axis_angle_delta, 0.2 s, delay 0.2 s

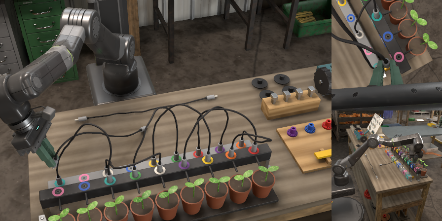R 695 -281 185, 22 32 -92, 91 -41 7, 12. Base. Camera 1504 -178 1056, -71 18 -68, 26 97 -1

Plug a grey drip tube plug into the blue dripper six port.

position: 4.0 5.8 -3.0; rotation: 0.92 -0.28 -0.26 18.9; gripper: 0.0
base: 0.0 0.0 0.0
